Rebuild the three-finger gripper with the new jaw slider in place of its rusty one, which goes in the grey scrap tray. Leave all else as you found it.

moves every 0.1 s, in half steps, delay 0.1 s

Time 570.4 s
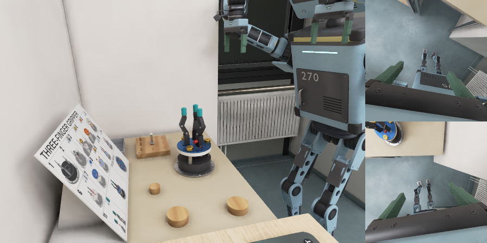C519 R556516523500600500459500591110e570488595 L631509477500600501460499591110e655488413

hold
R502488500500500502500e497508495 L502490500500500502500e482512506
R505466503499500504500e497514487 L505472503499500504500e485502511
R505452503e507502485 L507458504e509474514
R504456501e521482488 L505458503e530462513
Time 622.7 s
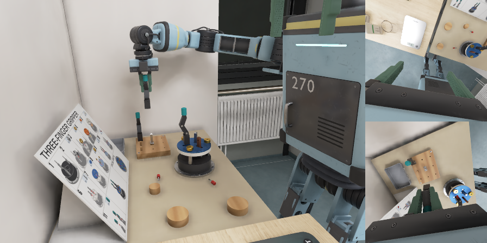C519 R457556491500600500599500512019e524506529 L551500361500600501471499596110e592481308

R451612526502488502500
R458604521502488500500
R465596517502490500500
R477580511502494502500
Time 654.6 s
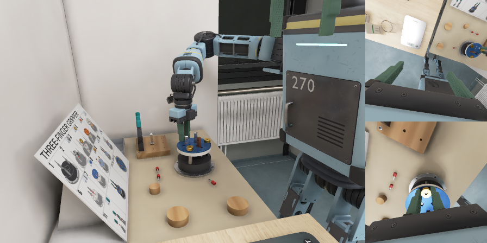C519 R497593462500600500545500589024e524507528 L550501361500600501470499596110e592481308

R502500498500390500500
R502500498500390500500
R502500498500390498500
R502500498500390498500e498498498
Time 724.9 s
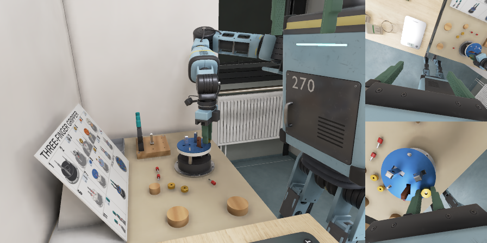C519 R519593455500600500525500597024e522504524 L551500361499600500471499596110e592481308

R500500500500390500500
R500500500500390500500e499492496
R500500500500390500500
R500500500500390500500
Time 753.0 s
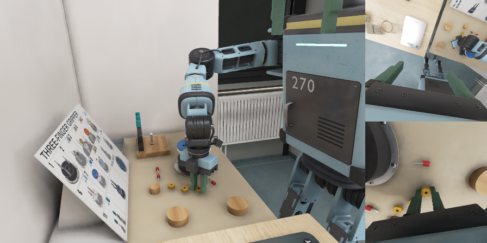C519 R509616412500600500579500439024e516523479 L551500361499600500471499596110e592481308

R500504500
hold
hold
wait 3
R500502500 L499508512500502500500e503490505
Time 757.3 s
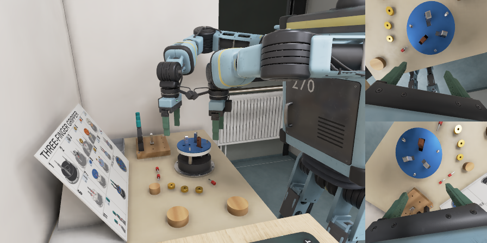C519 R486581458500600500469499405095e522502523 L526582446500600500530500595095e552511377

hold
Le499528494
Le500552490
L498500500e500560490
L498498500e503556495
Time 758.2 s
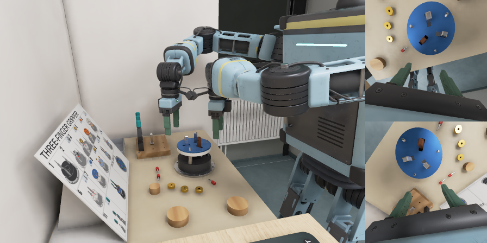C519 R487583458500600500469500405061e522502523 L526583446500600500530500595058e553528375

R507530497500498500500 L486530497
R507536497 L486534497
R507536497 L486534497
R505530497 L488528497502502500500
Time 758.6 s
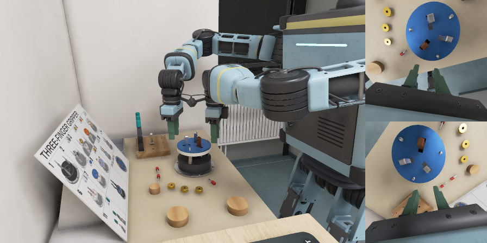C519 R488589458500600500470500405037e521505522 L523589445500600500530500595036e554530376

R502524498 L494522501
R502516498 L498516500500500500500
R502512500 L500512500
R500508500 L500508500
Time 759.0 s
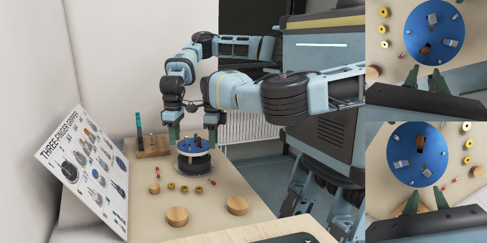C519 R489594457500600500470500405037e520508521 L522594445500600500531500595036e554533376

R500506500 L500506502
R502504498 L498502502
R507502497 L493500503
R511500496 L489500504
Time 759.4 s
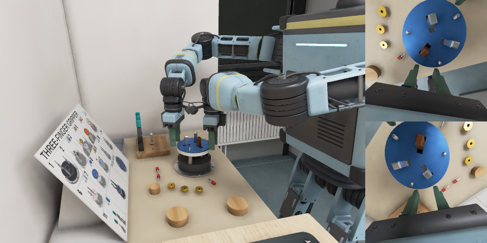C519 R489595457500600500470500405037e520508521 L521595445500600500531500595036e554533377

R511498496 L488500506
R513500495500500498500 L487500505
hold
hold
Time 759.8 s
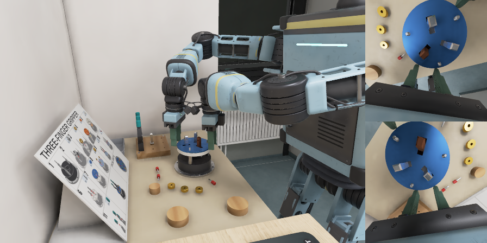C519 R489594457498600501471500404037e520508521 L521595445502600499530500595037e554533378

R513500495
R513498495 L487496505
R513496495 L487494505
hold
hold
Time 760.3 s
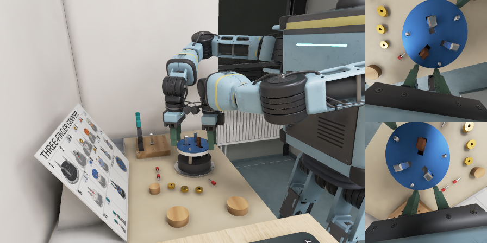C519 R489594457498600501471500404037e520507521 L521595445503600499530500595037e554533378

hold
R513494497e500490498 L487488505
R513484497 L487478505
R513468495 L487462503
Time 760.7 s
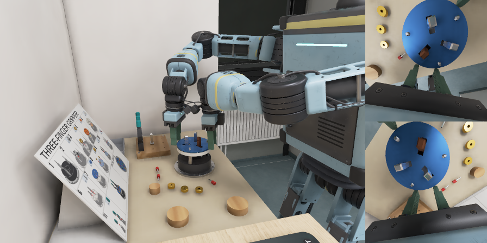C519 R489593457498600501471500404037e521505521 L521593445503600499530500595037e554532378

R513456495 L487452503
R514452493 L487450501
R518458486499500494500 L493454496503498505500
R524470468499498494500 L500466482
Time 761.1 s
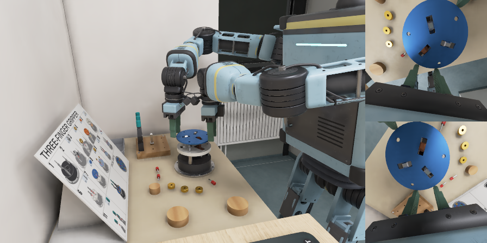C519 R489585457498600501471500404037e522502523 L521585445503600499531500595037e553528377

R532482450497496495500 L507476463501496506500
R541492429497496495500 L515486442501496504500
R548496415 L523492427503496505500
R555500404499496494500e482494424 L527496416503496505500e514510405
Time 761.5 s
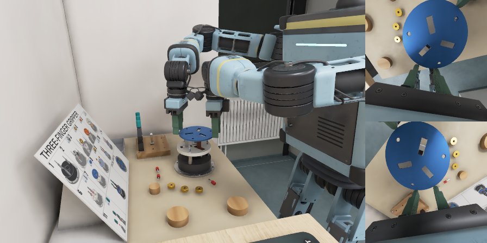C519 R494580447498600501473500404037e519500514 L526580436503600499528500596037e553526363

R556500398497494493500e484494418 L530498413503494505500e520510402
R558500398497494493500 L531496411501494506500e524504403
R560502401497496493500 L530498413501494506500
R558500400497496493500 L530496413501494504500
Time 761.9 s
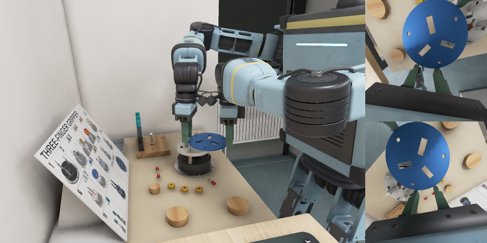C519 R503580427498600501476500403037e516499496 L535581417502600499525500597037e558528342

R558500398497494493500 L528496412501494504500
R557500402499494496500 L528496414501494504500
R558500409499494496500 L526498420501494504500
R554504418497494493500 L522500429501494506500
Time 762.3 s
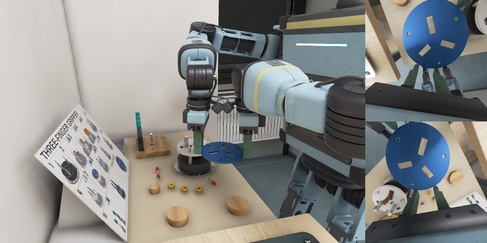C519 R511580407497600501480501402037e517500478 L545581398503600500521500598037e568528324

R547510429 L516504438501494506500
R540524443497496493500 L509518453
R534542460497496493500 L501536469501494506500
R526562475499494494500 L495558487501494506500
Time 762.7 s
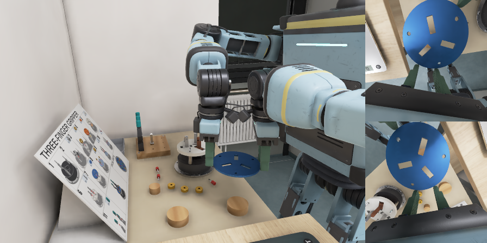C519 R516582395497600501482500402037e519502468 L550583387503600500519500598037e574529316

R522576486499494494500 L488572497501494506500
R518578492e504544482 L487572501501494506500
R518572494497496495500 L485564503
R518560494499496496500 L485554503501496506500
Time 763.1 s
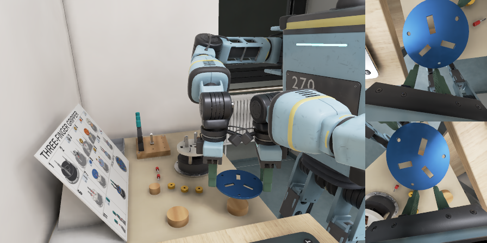C519 R517597392498600501485501401037e519511463 L551598385503600500516500599037e578537315

R518552494499496494500 L487546503501496506500
R517540496 L487534503
R517530496 L485524501
R517520496 L485514501
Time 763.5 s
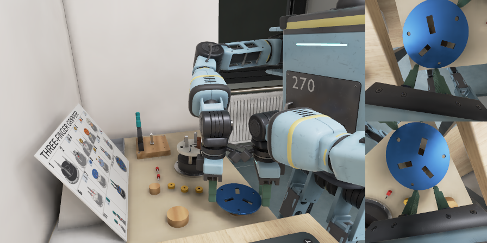C519 R517608392498600501487500401037e520518461 L552608385503600499515500599037e579543316

R517514496 L485508501503498507500
R517510496 L485506501
R519510496 L485504501
R519508496 L485502501
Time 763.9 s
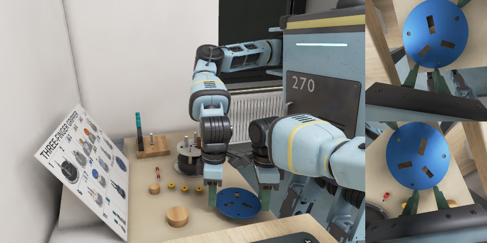C519 R517611392498600501487500401037e521520460 L552612385503600500514500599037e579544317

R517506496 L485500501
R517506496 L485502501
R517506496
hold
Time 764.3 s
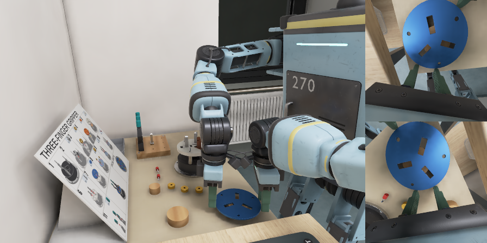C519 R517611392498600500487500401037e521521460 L552612385503600500514500599037e579544317

hold
hold
hold
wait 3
R507496497 L494502499
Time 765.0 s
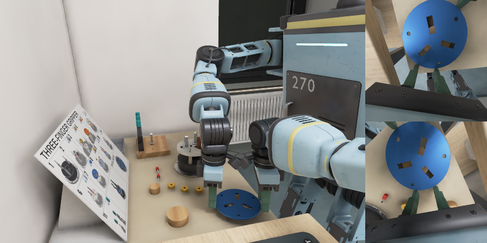C519 R517612392498600500487500401037e521521460 L552612385503600500514500599037e579544317

R496484499 L505500497
R490452506499496496500 L509484496
R485418519500490498500 L515466497
R489402541500480500500 L520450501
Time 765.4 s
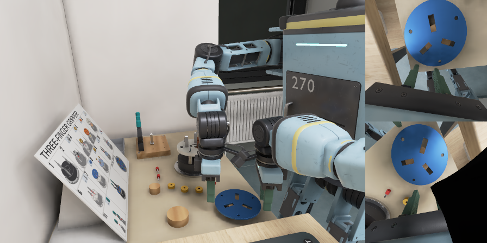C519 R515602393500600500491500400037e519515464 L553609385500600501514499599036e580543315

R492402560500470500489 L529446500
R494404570500464500500 L533452501
R495408577500460498500 L534466502498500500500
R492420588500458498500e499446596 L526480502
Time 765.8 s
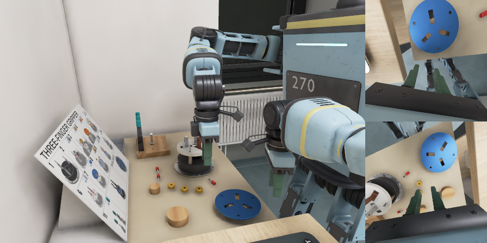C519 R514584406499600500512500401026e516504477 L559599385500600501514499599036e581539313

R491436601500458500500 L516490502
R491460611502458500500 L508496502
R492484615502460498500
R492508607502462498500
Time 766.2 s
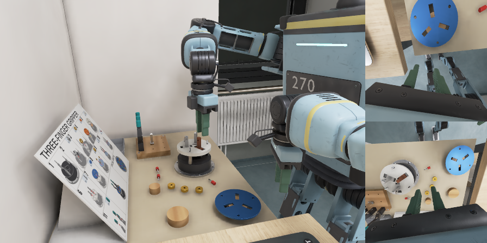C519 R512571431500600500546500411026e518495506 L562597386500600500514500599036e581539312

R492526588500466500500
R496538565500470500500
R497542540502476500500
R497534520502486500500
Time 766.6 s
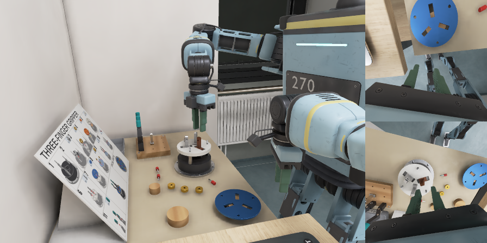C519 R511578446500600499565500424026e521500519 L562597386500600500514500599036e581539312

R500522510500492500500e501504504
R501510504
hold
R500502500
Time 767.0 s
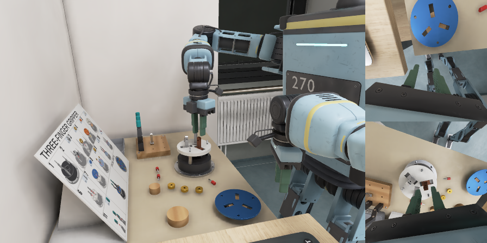C519 R511581447500600499567500426026e521501520 L562597386500600500514500599036e581539312

hold
L500502500
R500502500
Re491510502 Le491512496
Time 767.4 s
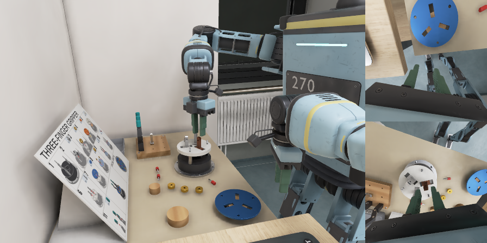C519 R511582447500600499567500426026e521501520 L562597386500600500514500599036e581539312

Re485516505 Le481522494
Re480524508 Le473532492
Re483522511 Le469530493
R500494500500500500500e481528510 Le466536494
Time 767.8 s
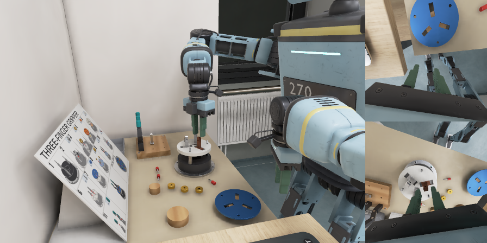C519 R511582447500600499567500426026e518504521 L562598386501600500514500599036e578543311

R500496500e484530509 L500498498500500500500e466538494
Re486530507 Le468536497
R500498500e488530506 Le471532502
Re491526504 L500500500e475528502
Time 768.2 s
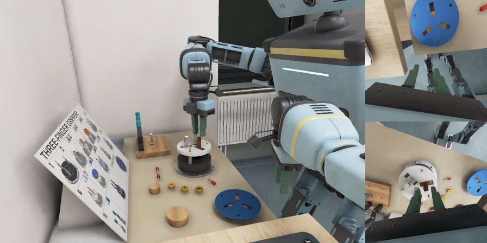C519 R511582447500600499567500426026e515511523 L562598386501600500514500599036e571551310

R500502500500500498500e494522501 Le479522501
R500504500e494518501 L500502500e485516501
Re496510499 L500502500e492510500
hold
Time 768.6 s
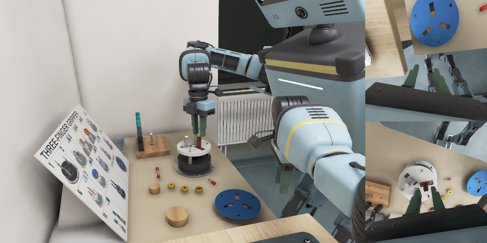C519 R511582447500600500567499426026e513516524 L562598386501600500514500599036e566556310

hold
hold
hold
hold
hold
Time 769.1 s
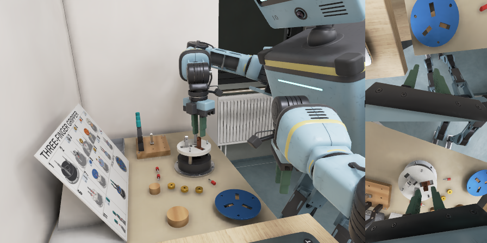C519 R511582447501600500567499426026e513516524 L562598386501600500514500599036e566556311

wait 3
R500500500
R500496500
R500494500
hold
hold
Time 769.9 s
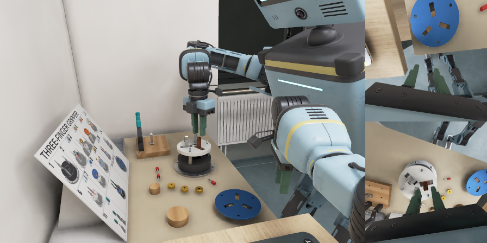C519 R511581447501600500567499426026e513516524 L562598386501600500514500599036e566556311

R500508500
R500518500
R500528502
R500532502
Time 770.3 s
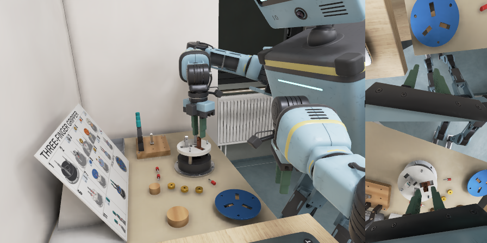C519 R511584447501600500567499426026e513516524 L562598386501600500514500599036e566556311

R500524500502500502500
R502516500502498502475
hold
hold
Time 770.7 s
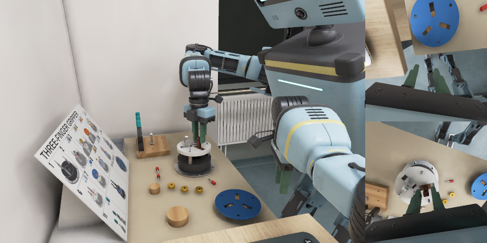C519 R511589447500600500568501427017e512519523 L562598386501600500514500599036e566556311

hold
hold
R498498500
R498494500
R500488500
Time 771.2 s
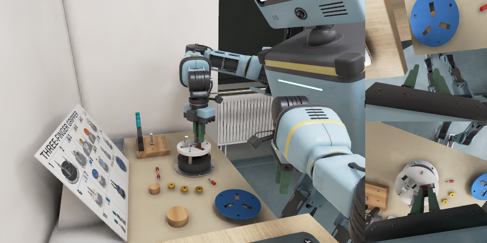C519 R511588447500600500568500427012e512519523 L562598386501600500514500599036e566556311

R500484500
R500482500
R500476500
R498456500500502500500
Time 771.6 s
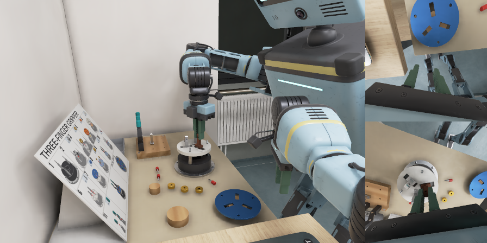C519 R511585447500600500568501427012e513518524 L562598386501600500514500599036e566556311

R493436503502506500500e508468500
R486414507507512506500e513452497
R474400515510516509500e517444498
R449410525512520511500
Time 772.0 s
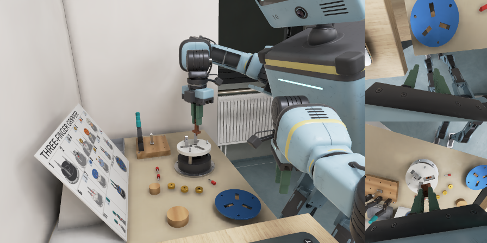C519 R509569448497600503563505422012e515511524 L562598386501600500514500599036e566556311

R424426538511522513500
R403454548511522515500
R391476555511522515500
R387490556511522515500
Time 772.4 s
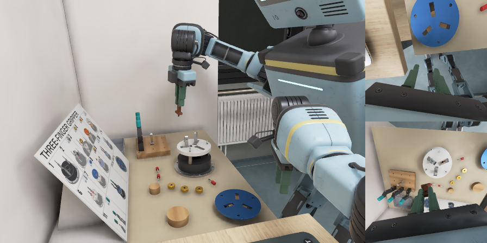C519 R488555458488598514547518413012e518505525 L562598386501600500514500599036e566556311

R386498558511520515500e498504500
R387506556509518516500e495502493
R384512558508520518500
R389524557508520518500
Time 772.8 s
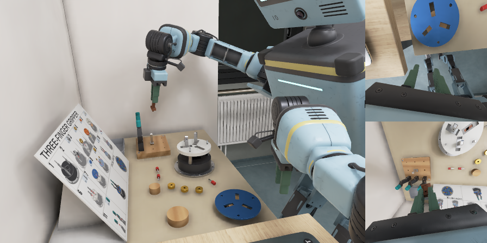C519 R464555471480595522531528409012e517506524 L562598386501600500514500599036e566557311

R391536553508520518500
R396552550508518518500
R401564549508518518500
R405574546508518520500
